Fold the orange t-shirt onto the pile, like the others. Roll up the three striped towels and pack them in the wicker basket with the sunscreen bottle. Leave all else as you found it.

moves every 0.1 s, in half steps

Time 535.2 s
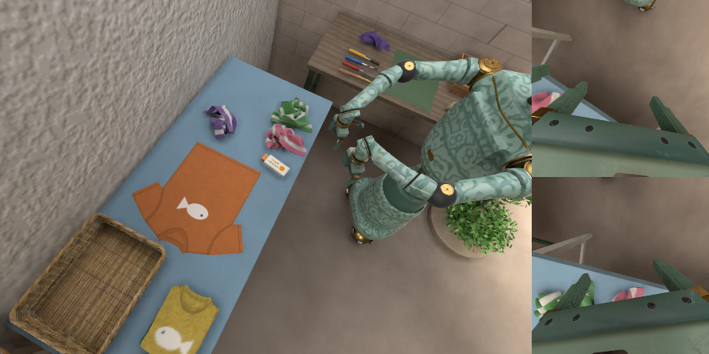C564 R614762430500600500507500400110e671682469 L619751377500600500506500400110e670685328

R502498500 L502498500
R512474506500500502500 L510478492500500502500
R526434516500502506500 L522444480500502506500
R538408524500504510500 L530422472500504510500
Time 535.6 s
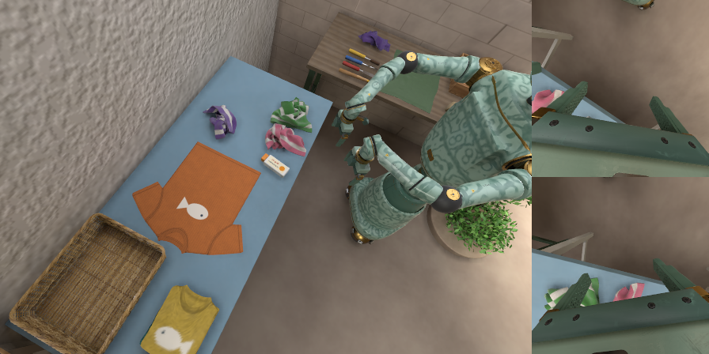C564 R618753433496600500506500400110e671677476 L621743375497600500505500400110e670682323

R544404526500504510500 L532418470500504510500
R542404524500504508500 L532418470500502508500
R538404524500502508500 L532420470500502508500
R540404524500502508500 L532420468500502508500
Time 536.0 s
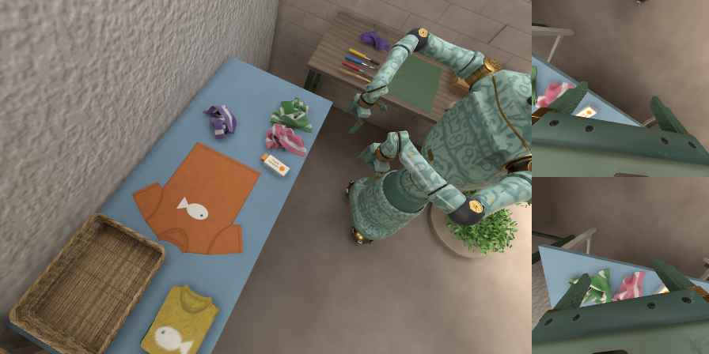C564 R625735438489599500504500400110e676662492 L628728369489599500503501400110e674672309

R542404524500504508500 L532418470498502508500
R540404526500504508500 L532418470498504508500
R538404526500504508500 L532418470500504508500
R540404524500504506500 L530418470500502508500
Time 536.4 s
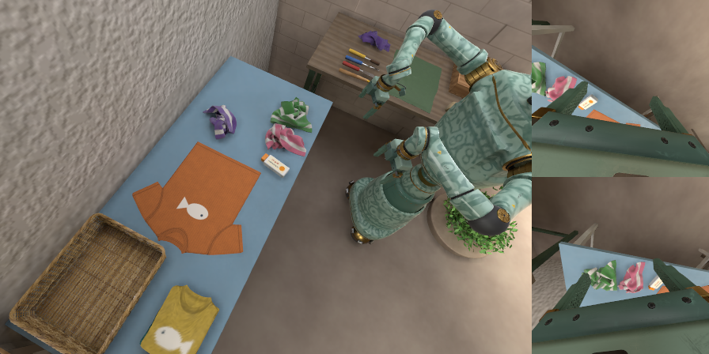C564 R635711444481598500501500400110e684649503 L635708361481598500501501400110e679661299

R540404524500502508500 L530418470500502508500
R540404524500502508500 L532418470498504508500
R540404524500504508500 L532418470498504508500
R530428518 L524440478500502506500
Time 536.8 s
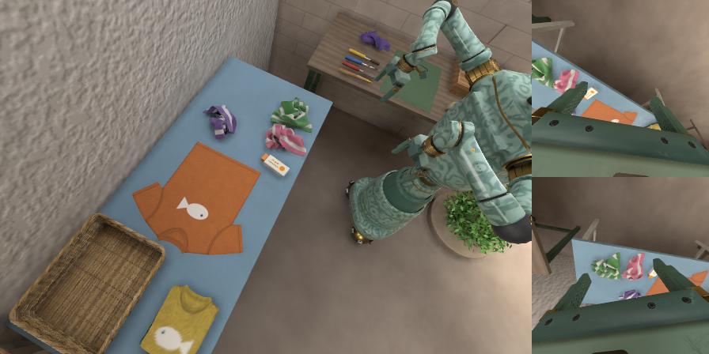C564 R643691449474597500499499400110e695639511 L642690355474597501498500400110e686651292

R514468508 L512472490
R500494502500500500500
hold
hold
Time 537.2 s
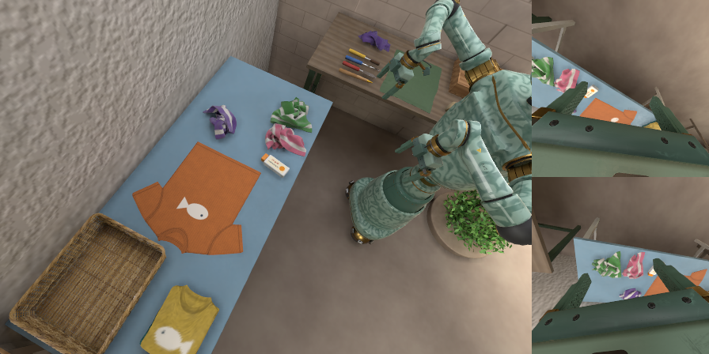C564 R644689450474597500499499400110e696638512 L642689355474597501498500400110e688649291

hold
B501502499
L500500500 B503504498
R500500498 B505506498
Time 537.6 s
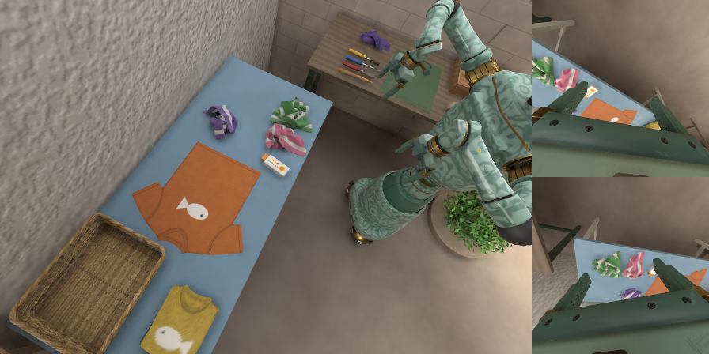C564 R643689449474597500498499400110e696638511 L641689354474597501498500400110e687649290

B506508498
B507510496
B509511495
B510513495
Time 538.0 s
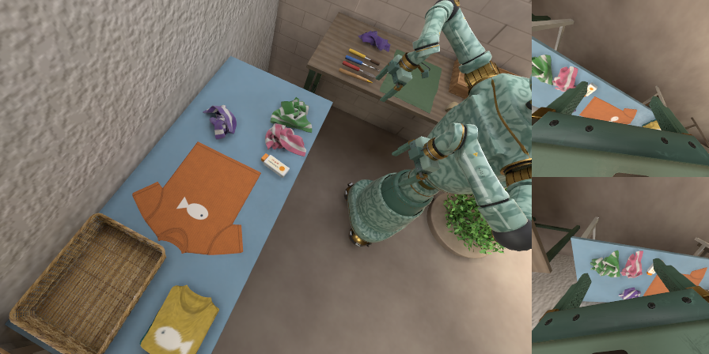C564 R640689446474597500497499400110e694638508 L637689351474597501497500400110e682649287

B512515495
B513517494
B514519493
B516520492
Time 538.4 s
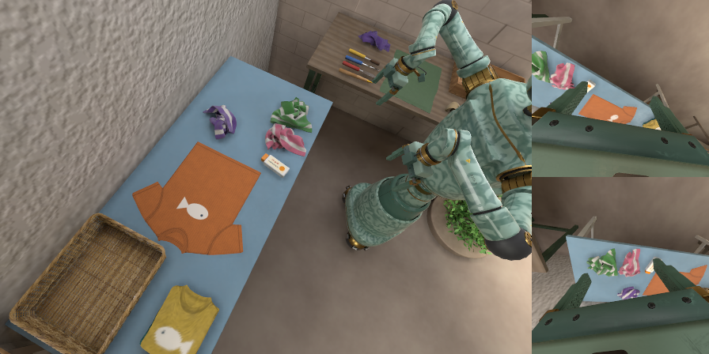C564 R635689440474597501495499400110e690638501 L630689345474597502495500400110e674649281

B517522492
B518524492
B519525491
B520526490
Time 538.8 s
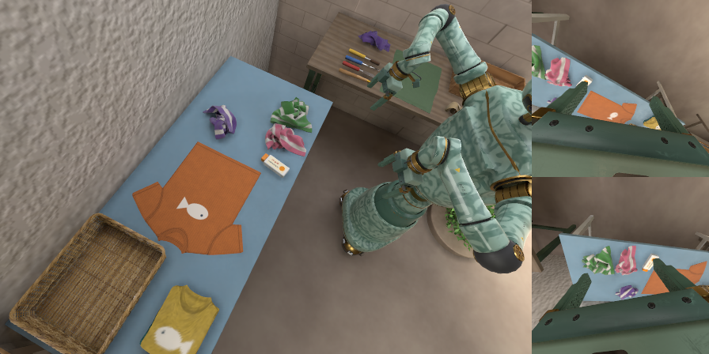C564 R628689433474597502492500400110e685638493 L620689338475597502492500400110e663649273

B521528489
B522529489
B524530489
B524531489
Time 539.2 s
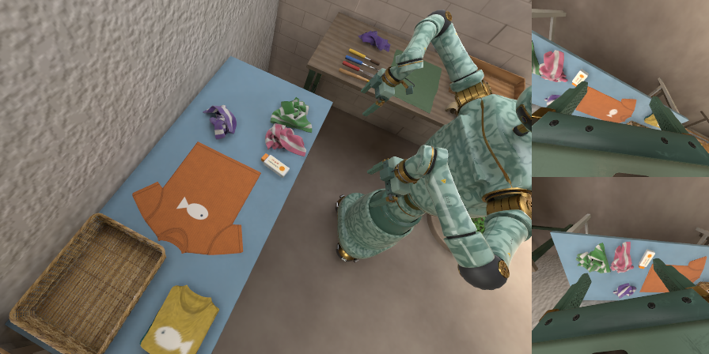C564 R618689425474597502489499401110e678638483 L608689330475597503489500401110e649649264

B525532488
B526533487
B526534487
B527535487
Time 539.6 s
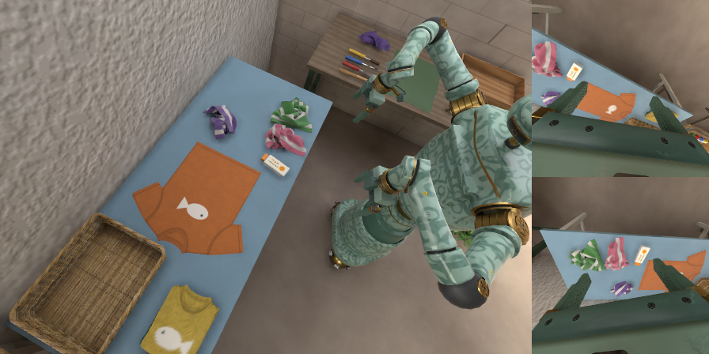C564 R609689417474597503486499401110e669638472 L595689323475597504485500401110e632649254

B528536487
B528536487
B528536486
B528536486
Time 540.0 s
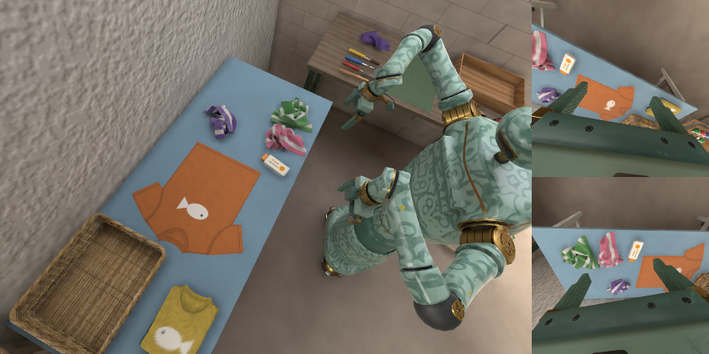C564 R596689406475597504481499402110e659638460 L577689313475597505481500402110e613649244

B529537486
B529538486
B529538486
B529537486
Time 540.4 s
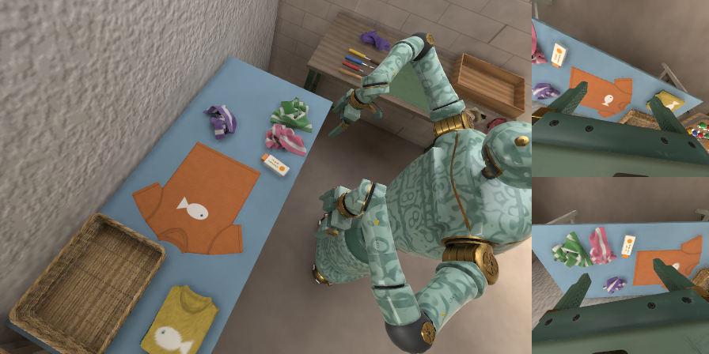C564 R582689397475597506477500403110e649638447 L560689305475597506476500403110e593649234

B529537486
B529537486
B528537486
B528536487
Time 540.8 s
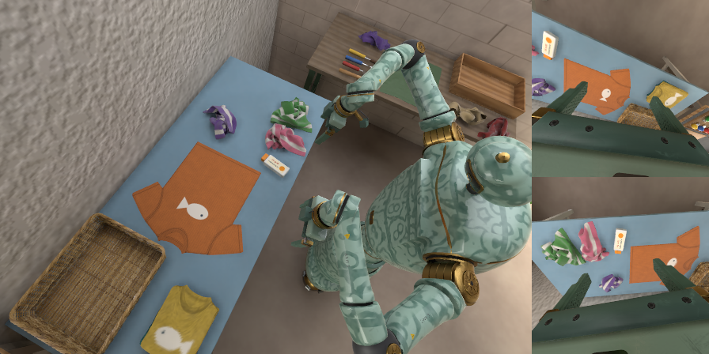C564 R569689389475597507472500404110e638638436 L543689297476597507472500404110e573649225

B528535487
B527535487
B526534487
B526533487
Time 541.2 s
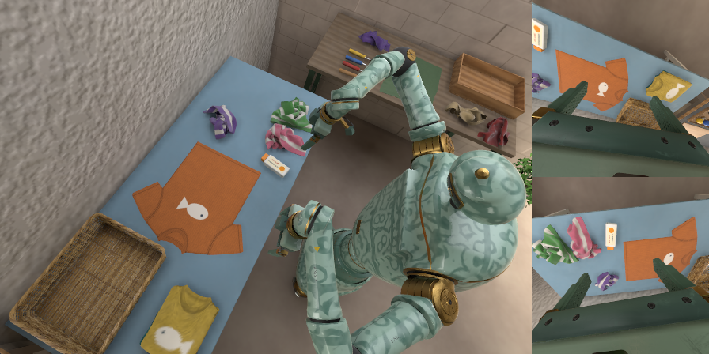C564 R557689381475597508469500405110e627638426 L527689291476597508468500405110e553649218

B525533488
B524532489
B524531489
B523529489
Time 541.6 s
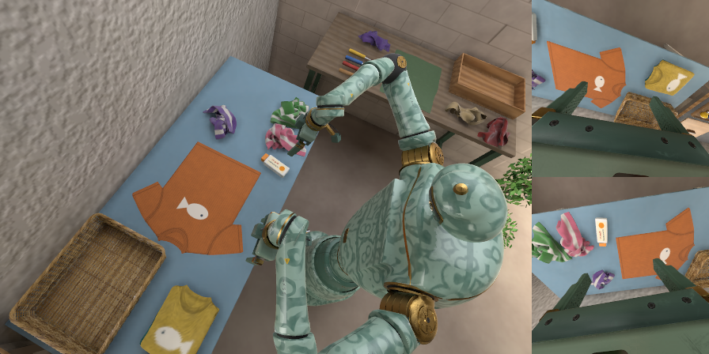C564 R545689375476597509465500406110e616638417 L512689286476597509465500406110e535649211

B522528489
B520527490
B519526491
B519524491
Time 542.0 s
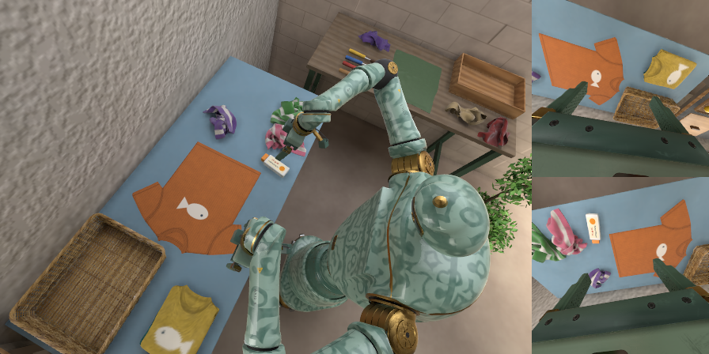C564 R535689370476597509462500407110e608638409 L499689282476597510462500407110e520649206

B518522491
B516521492
B514519493
B513518494
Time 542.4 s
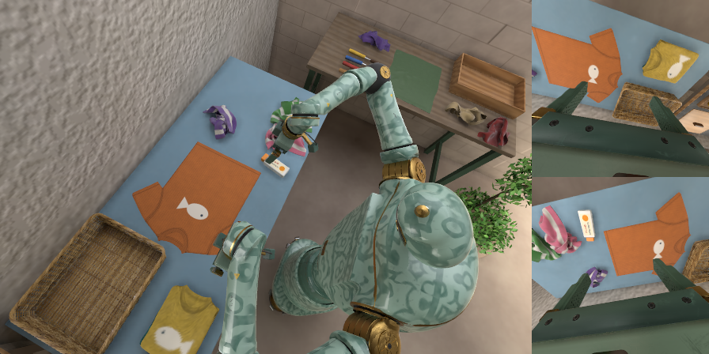C564 R528689367476597510460500408110e600638404 L490689280477597510460500408110e508649203

B512516494
B511514494
B510512495
B508510496
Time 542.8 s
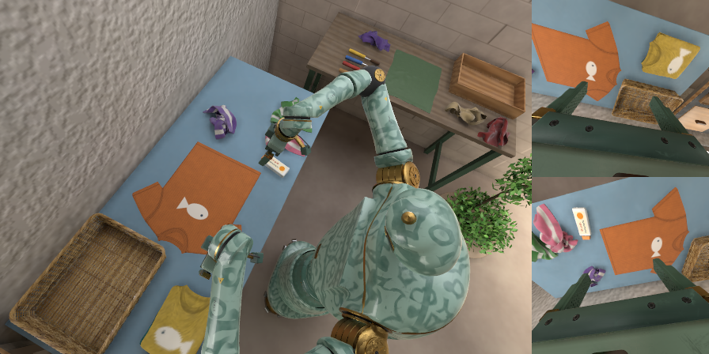C564 R522689364476597510459500409110e595638400 L483689278477597511458500409110e499649201

B506509497
B505507498
B504505499
hold
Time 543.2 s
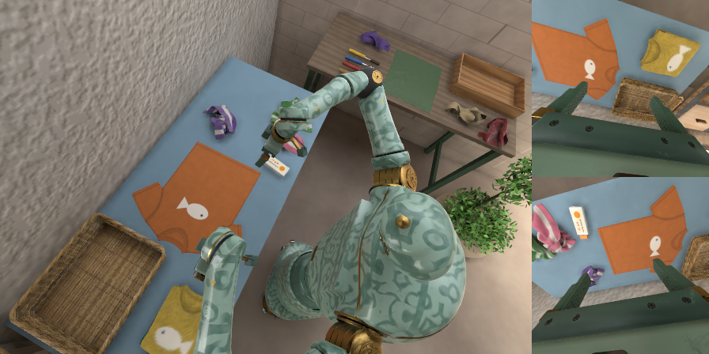C564 R519689363476597510458500409110e593638398 L479689277477597511458500409110e495649200

hold
hold
R502500500 L502500500
R498512500e498514502 L498512500e500502498
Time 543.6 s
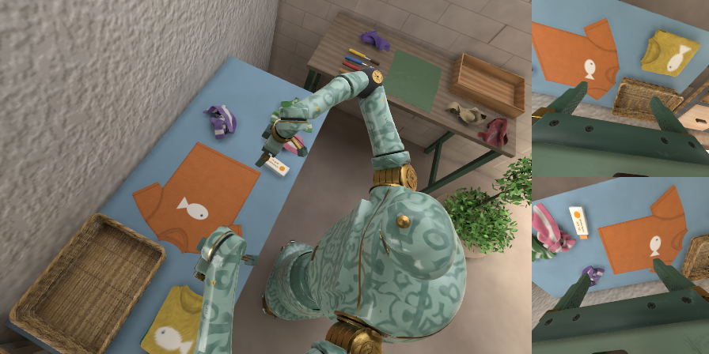C564 R520689363476597510458499409110e593638398 L480689277477597511458500409110e495649200

R498528500e494532506 L498528500e500508498
R500542500e492544508 L500542500e498518498
R500548500500500500500e492546508 L500548500e496526498
R500544500e492546508 L500542500e496528498
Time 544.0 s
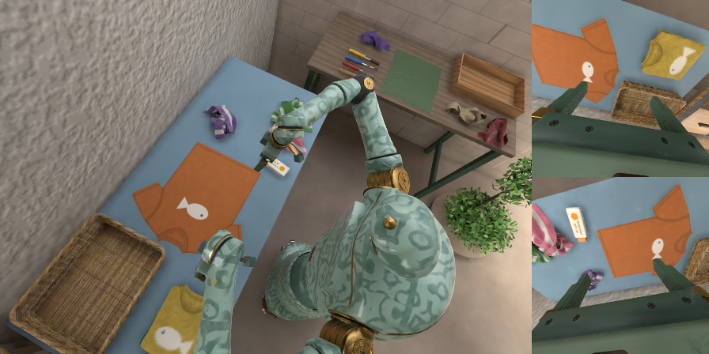C564 R519699363477597510458500409110e591646400 L479699277477597511458500409110e495653200

R500536500e494542508 L500536500e496528500
R502534500e494540508 L500536500500500498500e496530500
R502534500e494540508 L500534498e496530500
R500536500e492542508 L502534498e494530500
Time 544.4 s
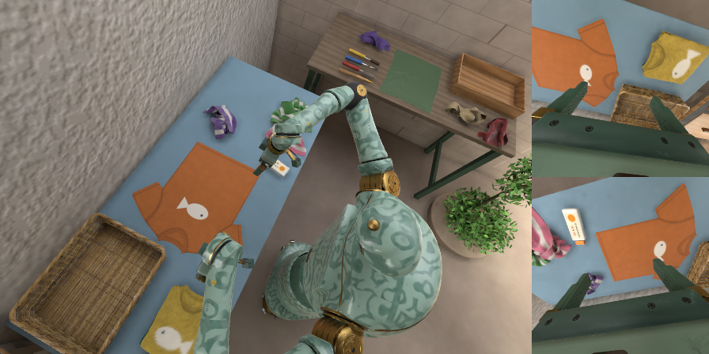C564 R519707363477597510458500409110e590656402 L479707277478597511458500409110e494660199

R500532500e494536506 L502532500e496526500
R502532498e494538506 L502532500e496526500
R504528498e494542508 L502528498e496526498
R502514500e496530506 L502514498500500502500e500512498
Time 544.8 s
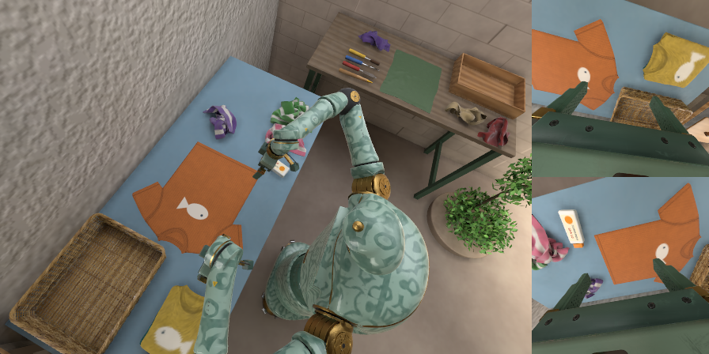C564 R519714363477597510458499409110e589665403 L479714277478597511458501409110e493666199

R502502498 L504500498
hold
hold
hold
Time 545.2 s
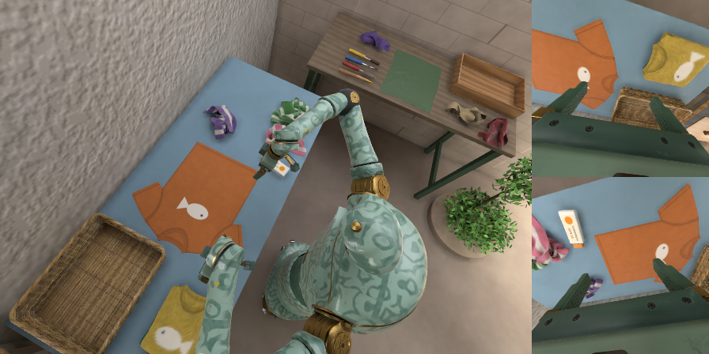C564 R520714363476597510458499409110e588666404 L480714276477597511458500409110e493666199

hold
R502500500 B501500500
B504498500
B507496500
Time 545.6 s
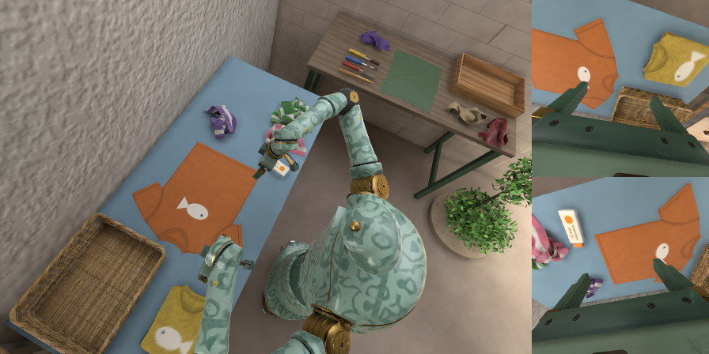C564 R519714363476597510458500409110e588666404 L479714277477597511458500409110e492666199

B511495499
B515493499
B517492499
B520491499
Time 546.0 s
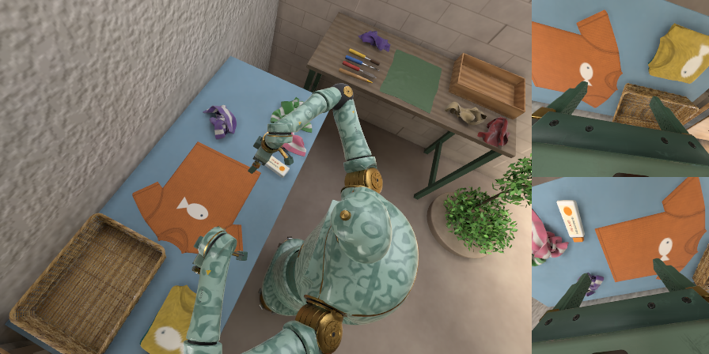C564 R514714370477597510458500409110e584666410 L474714284477597511458500409110e488666205

B522489499
B523488499
B524488499
B524489499
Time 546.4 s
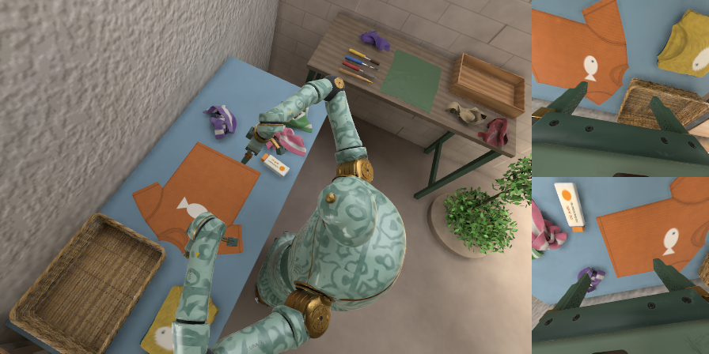C564 R507714379477597510458499409110e577666418 L467714293477597511457500410110e481666214

B523489499
B522489498
B521490498
B519491499
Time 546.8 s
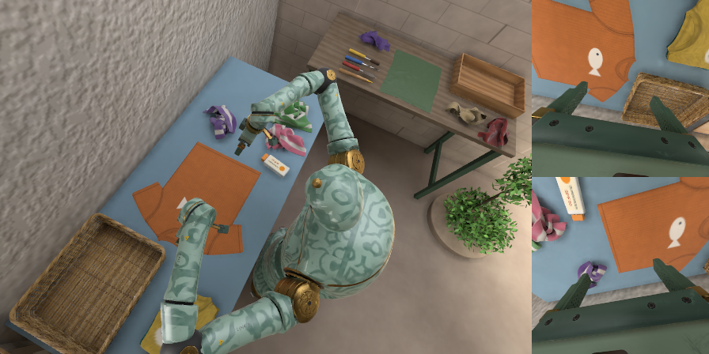C564 R501714388477597510457499410110e571666427 L460714302477597511457500410110e473666223

B515493500
B512494500
B508496499
B504498499
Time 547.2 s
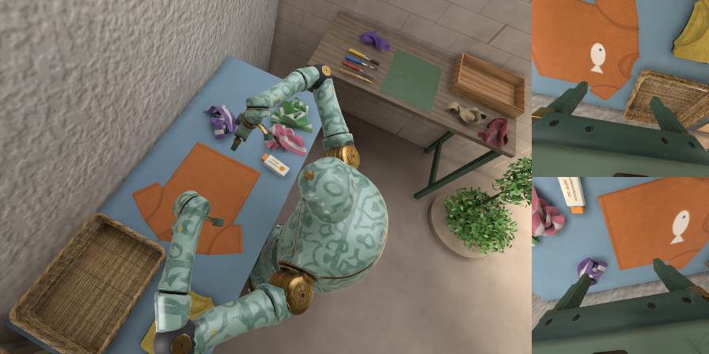C564 R498714392477597510457499410110e567666432 L457714306477597511457500410110e469666228

hold
hold
hold
hold
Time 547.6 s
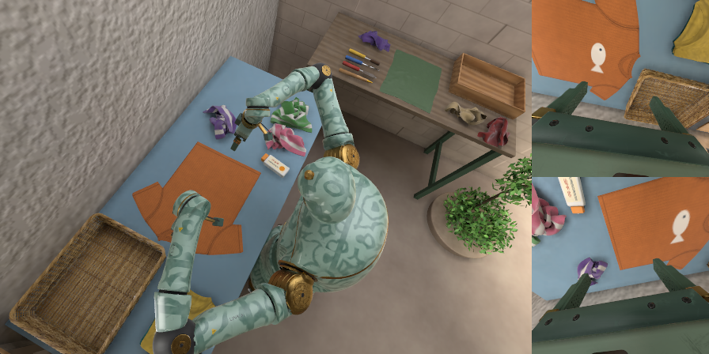C564 R498714392477597511457499410110e567666432 L457714306477597511457500410110e469666228

R490516508498514500495 L488516504498514500495
R480534514496526498490 L476534508496526498490
R474542516494530498500 L470542510494530498500
R474540516494532498495 L470540510494532498495
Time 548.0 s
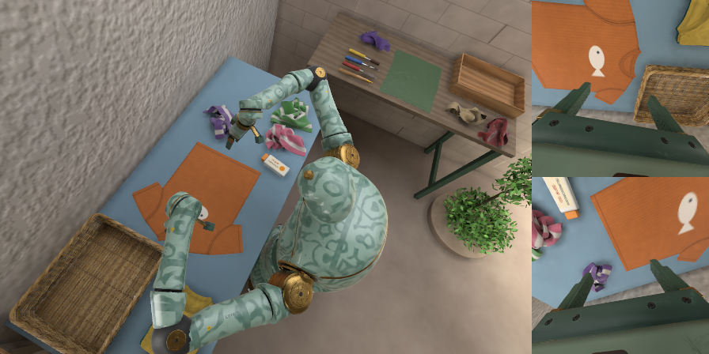C564 R493721395480597511441497420095e564669432 L452721308481597512440498420095e467671230

R476538516496532498500 L474538508496532498500
R476538516496530500495 L474540508496530500495
R476540514496530500500 L472540508496530500500
R476540516494530498495 L472538510494530498495
